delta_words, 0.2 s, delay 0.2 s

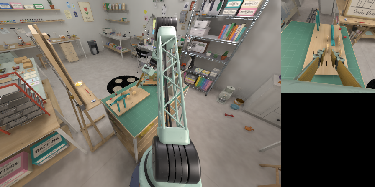R -25 654 863, -55 71 -44, -63 -1 77, 26. Camera 770, 0 67 74, 100 0 0

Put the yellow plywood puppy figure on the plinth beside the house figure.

R left 33 down 17 near 29 tipnear 1 ccw 4
